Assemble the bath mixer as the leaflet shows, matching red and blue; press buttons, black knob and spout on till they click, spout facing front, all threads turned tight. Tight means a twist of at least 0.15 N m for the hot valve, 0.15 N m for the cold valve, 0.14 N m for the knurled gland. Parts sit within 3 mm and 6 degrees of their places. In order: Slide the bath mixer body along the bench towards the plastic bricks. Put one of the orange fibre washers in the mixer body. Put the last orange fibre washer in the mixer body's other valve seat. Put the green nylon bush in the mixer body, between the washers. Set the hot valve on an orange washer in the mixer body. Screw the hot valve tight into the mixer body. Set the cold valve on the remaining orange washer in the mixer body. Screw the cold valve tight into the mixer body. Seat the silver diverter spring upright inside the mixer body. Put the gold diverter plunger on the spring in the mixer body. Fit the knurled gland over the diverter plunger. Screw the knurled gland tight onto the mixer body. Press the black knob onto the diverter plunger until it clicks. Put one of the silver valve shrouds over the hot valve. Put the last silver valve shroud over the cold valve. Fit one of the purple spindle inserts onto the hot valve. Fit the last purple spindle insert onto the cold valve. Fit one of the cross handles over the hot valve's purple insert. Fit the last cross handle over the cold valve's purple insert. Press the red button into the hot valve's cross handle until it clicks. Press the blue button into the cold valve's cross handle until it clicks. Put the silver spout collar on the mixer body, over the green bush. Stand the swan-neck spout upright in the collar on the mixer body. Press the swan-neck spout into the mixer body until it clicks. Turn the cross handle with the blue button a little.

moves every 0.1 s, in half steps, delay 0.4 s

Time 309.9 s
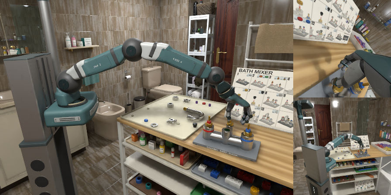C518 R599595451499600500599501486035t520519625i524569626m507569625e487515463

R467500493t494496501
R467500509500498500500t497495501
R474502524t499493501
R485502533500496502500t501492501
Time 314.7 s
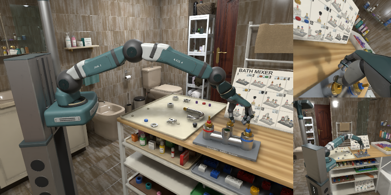C518 R600595450500600500599500486028t517526624i524569626m507569625e487516463

R464498500t500496501
R466500517500498500500
R473500531500496500500t501495501
R481500530496490500500t503496500
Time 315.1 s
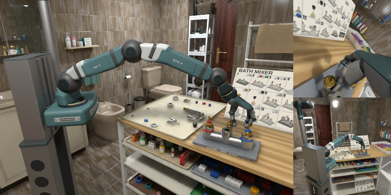C518 R598595444500600500598500482027t514527624i524569626m507569625e487516460

R488500521490482501500t504498500
R495500510484476502500t502500500
R498500504482474502500t500502500
R500500504480474500500
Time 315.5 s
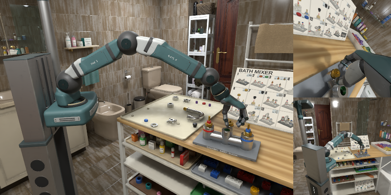C518 R591595447500600500599500484031t513523625i524569626m507569625e483508461

R500500504480474498500
R498500504480474498500
R498500504480474498500
R500500504484480498500
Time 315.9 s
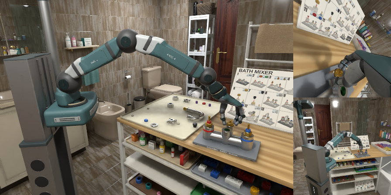C518 R590595449500599488600500501031t516523625i524569626m507569625e482506463

hold
hold
R498500500500500500500
hold
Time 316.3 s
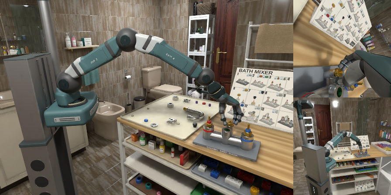C518 R590595449505597474598500520030t515524625i524569626m507569625e481505464

hold
Rt500506500i499494500m500495500
hold
Rt500506500i500494500m500495500
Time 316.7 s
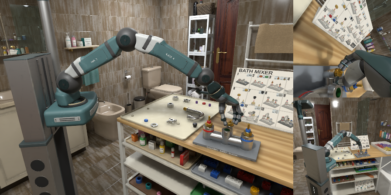C518 R590595449506596473598500522030t515524625i524569626m507569625e481505464

Rt500500499i500493500m500495500
Ri500498500m500495500
Rt501510497i499495498m500497498
Rt503527491i498488495m499491495
Rt505540482i497480492m499484491
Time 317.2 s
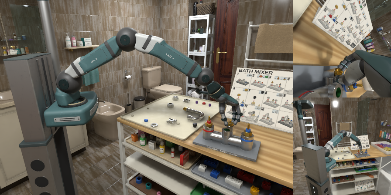C518 R590595449506596473598500522021t515528625i524564626m507564625e481504464

Rt506542480i496478491m499481491
hold
Rm498482491
hold
R502500500504504500500
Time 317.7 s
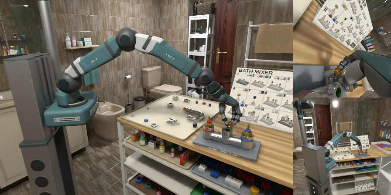C518 R590595449506596473598500522017t515530624i524563626m507562625e481504464

R502498498510514501500
R502498496516520502500
R502498496518524502500
R502498496518524502500
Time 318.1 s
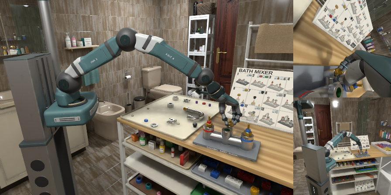C518 R590595449506596473598500522017t514531624i522563625m506562625e481504464

R503498494518524502500
R503498494518524500500
R501500494516524500500
R501500494516524498500
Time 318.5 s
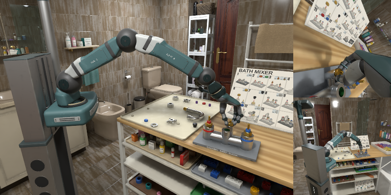C518 R590595449501599483600500508016t512530624i522563625m505562625e482505464

R501500494516524498500
R501500494518526498500t511541479
R499500494518526498500
R498500496517524496500
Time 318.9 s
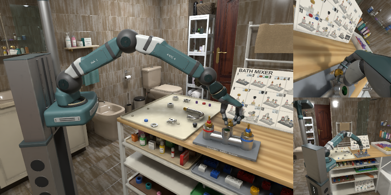C518 R590595449499600495600500492016t511530624i522562625m505562624e482506463

R498500496517524494500
R498500496517524494500t514541479
R499500494517524494500
R499502494517524494500
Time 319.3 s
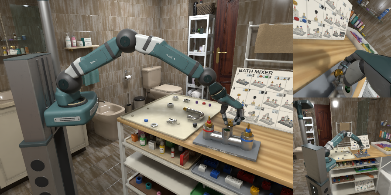C518 R590595449502600507597500474016t510531624i522562625m506562624e482506462

R498502496517524494500
R498502496515518493500
R498502496508510497500t516541479
hold
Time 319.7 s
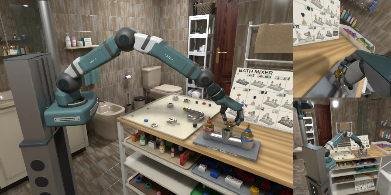C518 R590595449508598518591500459016t509531623i522562625m506562624e481504462

R500502498
hold
Rt509522493i500489496m500490496
Rt499500500i500499500m500499500
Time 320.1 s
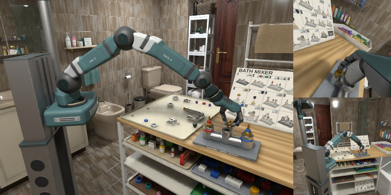C518 R590595449514596524587500450016t509531623i522562625m506563624e480503461

Rt500498500i499502500m500502500
Rt500496500i499504500m500504500
Rt503490500i499511500m500511500
Rt506489500i501512499m500512500
Rt505493500i501507499m500505500
Rt504499501i502501500m500500501
hold
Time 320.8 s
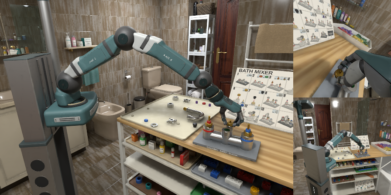C518 R590595449514596524586500450021t508528624i522564626m506565625e480503461

hold
Rt501501500
hold
hold
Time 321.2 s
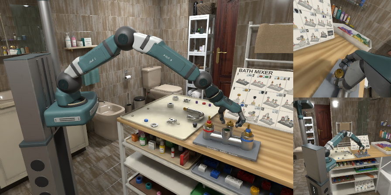C518 R590595449514596524586500449040t514519624i523574625m506574625e480503461

R496474504498496500500t500504499i500498499m500498499
R489452511494492501500t501509498i500496499m500496498
R475454526488482501500t500504500i500498500m500498500
R466474539482472502500t501507499i499496500m500496500
R461494546480468504500t500497501i500502501m500502501
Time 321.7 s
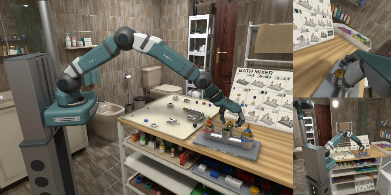C518 R590595449514596524586500450037t515521625i524573626m506573626e480503461

R459506546480468504500i500501500m500501500
R459512546480468504500t499495501
R459512546480466504500
R459512546480466504500
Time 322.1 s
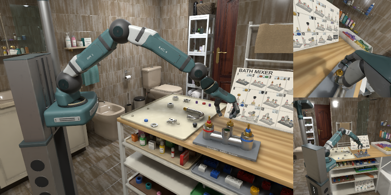C518 R585587454510598516593497463026t516528624i523569625m506569625e475496464

R459514548480466502500
R459514546480466502500
R459514546480466502500
R459514544480468502500
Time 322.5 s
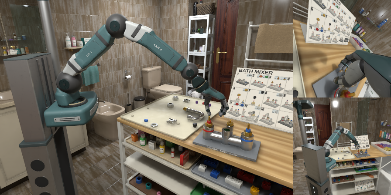C518 R576590463505600503599495487032t515524624i524571625m506571625e471491468

R459520546482468502500
R461534544482468500500
R464546541482470500500
R477550526490480501500
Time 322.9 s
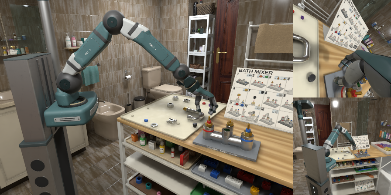C518 R567592472505599489599496512032t515523625i524571625m506571625e467487472

R491542511496492502500
R498526504
hold
hold
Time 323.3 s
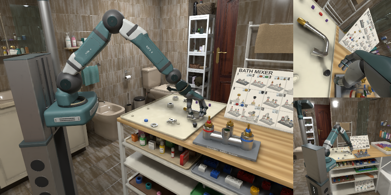C518 R560600479509597477594500534032t515523625i524571625m506571625e466486475

hold
hold
R500512504496494498500
R499524508494490497500
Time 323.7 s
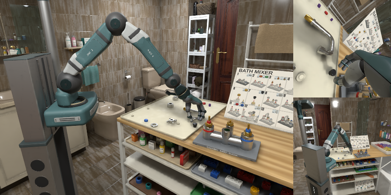C518 R559604480508597477594500535032t515523625i524571625m506571625e469488476

R499534508496492498500
R500532504
R500520500
R500508500500500500500
hold
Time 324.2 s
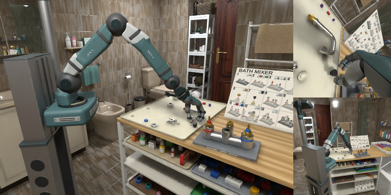C518 R559607481510596475592500538032t515523625i524571625m506571625e470489477

hold
Rt500506500i500496500m500496500
hold
Rt500506500i500496500m500496500
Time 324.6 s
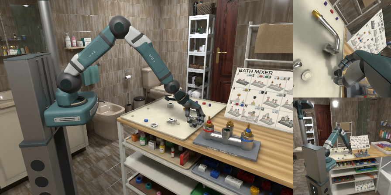C518 R559611481511596474592500540032t515523625i524571625m506571625e472492477

Rt500505500i500496500m500496500
Rt500504500i500496500m500496500
Rt500505500i500496500m500496500
Rt500500499i500501500m500496500
Ri500501500m500495500
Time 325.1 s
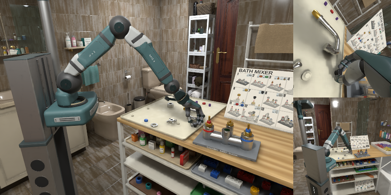C518 R559611481511596474592500540022t515529625i524567625m506567625e472492477

Rt500505499i500498500m500499500
Rt501511498i499495499m500498499
Rt501510498m500499499
Rt500507498m500498498
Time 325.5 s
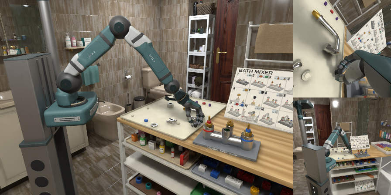C518 R559611481511596474592500540018t515531625i524565625m506563625e472492477

Rt500508498m500497498
Rt501509498i500495499m500496498
hold
R500496498t501509497
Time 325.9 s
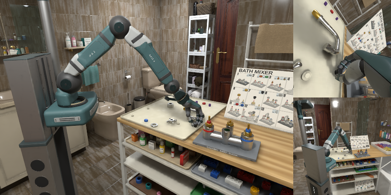C518 R559611481511596474592500540015t515533624i524564625m506563626e472492477

R505476492t501510497
R516454483500504500500i499494498
R536442463500508500500m500495498
R554442443500510500500
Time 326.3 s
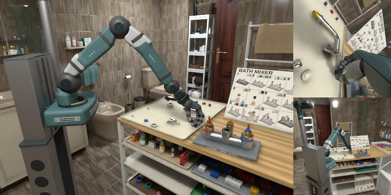C518 R559611481511596474592500540015t515533624i524564626m506563625e472492477

R565444430500512500500t501510497
R567444428500512500500t501512496i499494498
R567444428500512500500i499493498m500494498
R566446426500512500500
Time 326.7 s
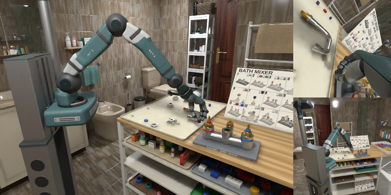C518 R564602476510596474593500536015t515533624i524564625m506563625e470489475

R566448426500512500500t502512496
R561454434500510498500
R543478452
R523504472
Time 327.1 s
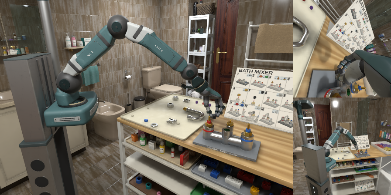C518 R578590462507596473596501528014t515534624i524564625m506563625e472492470

R509512487500502500500
hold
hold
hold
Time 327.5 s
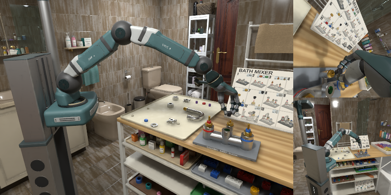C518 R589584450506596473597500522014t515534624i525564625m506562625e477498465

hold
hold
hold
R500506502502502500500
R502512502504504500500
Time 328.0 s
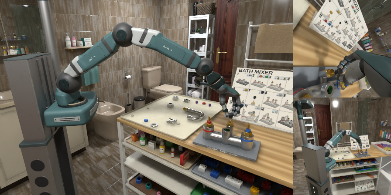C518 R589585449506596473598500522014t515534624i525564625m506562625e478500464

R502518500
R500518500502502500500
R498512500
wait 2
R498504498
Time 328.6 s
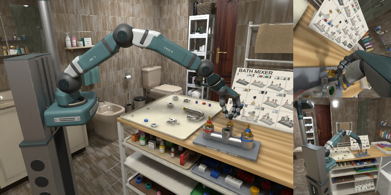C518 R590587449505597474598500520014t515534624i525564625m506562625e479501464

R496504498
R498504496
hold
hold
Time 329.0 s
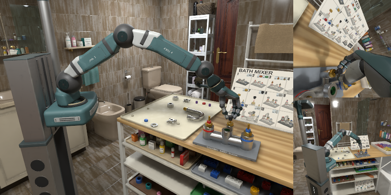C518 R589588449505597475598500519014t515534624i525564625m506562625e479501464

hold
R500500498
Rt503516495i498491497m499492497
R500504500t504528488i497484494m499486493
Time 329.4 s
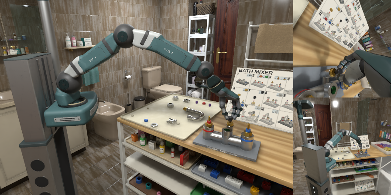C518 R589588449505597475598500519014t515534624i525564625m506562625e479501464

R500510502t506539480i496478491m499481490
R500514502t506539479
R498514500
R498520500
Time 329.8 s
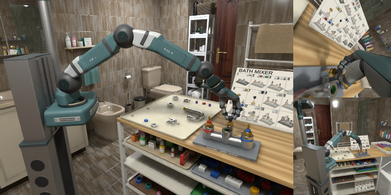C518 R589588449505597475598500519014t516534624i525564625m506562625e479501464

R500524500
hold
R498522500
Rt505539478i496479492
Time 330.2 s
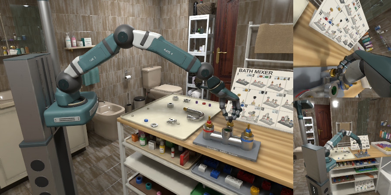C518 R589589449506597475598499519012t516535624i525563625m507561624e479501464

hold
R498520498
R498512498
R498502500
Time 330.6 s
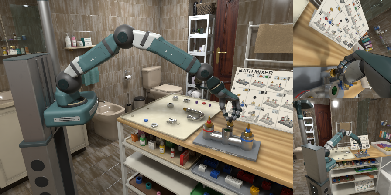C518 R589590449506597475598499519012t515535624i525564625m507561624e479502464

R498492500
R498484500
hold
Rt505536481i495480492m498483492
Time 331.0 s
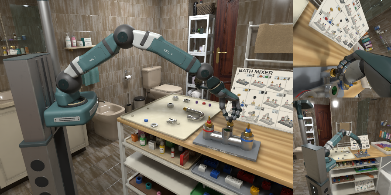C518 R589589449506597475598499519012t515536624i525564625m507561624e479502464

hold
Rt505538479i496478492m499482491
R500494498i497478491
R500496498
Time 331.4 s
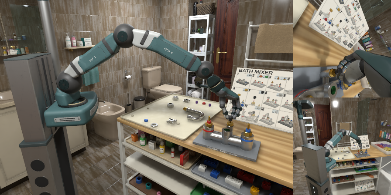C518 R589588449505597475598500519012t515536623i525564625m507562624e479501464

R498504500
R498512500
R498512500t504535481i497479492m499483491
Rt503529486i497483494m499487493
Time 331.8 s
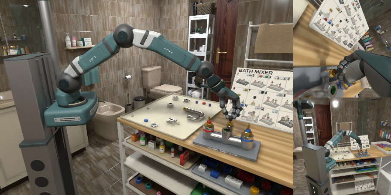C518 R589588449505597475598500519012t516536624i525564625m506561625e479501464

R498504500t502527488i497484495m499488494
Rt503531485i496483494m498485493
Rt504534482i496480492m499483492
Rt503528487i497484494m500486494
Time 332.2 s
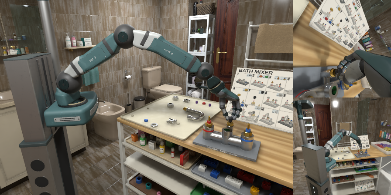C518 R589589449505597475598500519012t516536624i526564625m507561625e479501464

Rt501510497i499494499m501495498
Rt500499500i500501500m500501500
Rt500497500i500504500m500503500
Rt500495500i500505500m500505500
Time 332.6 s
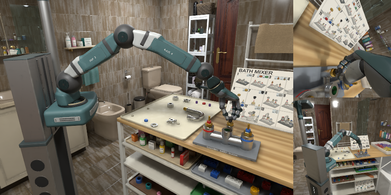C518 R589589449505597475598500519012t515536623i525564625m506562624e479501464

Rt500480500i500516500m500518500
Rt500478500i499518499m500524499
Rt500484500i499511499m500515500
Ri499503500m500503500
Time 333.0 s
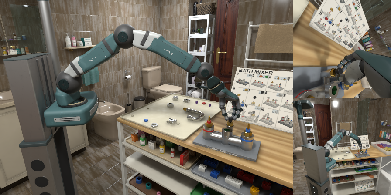C518 R589589449505597475598500519017t515533624i525567626m506564625e479501464

Ri499498500
hold
hold
hold
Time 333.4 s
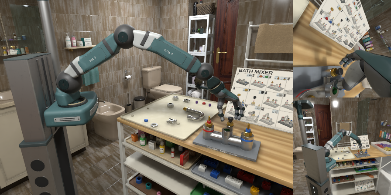C518 R589590449505597475598500519056t515513624i525583625m507585625e479501464

hold
R500496502
R497480512
R491468529502498500500
R482476561504494500500
R473496590504492500500
R469510606506490501500
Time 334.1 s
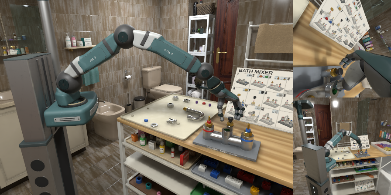C518 R589590449505597475598500519055t515512624i524581625m506582625e479501464

R467514607506490503500
R467512607506490503500
R469512609506490501500
R469512611506490501500
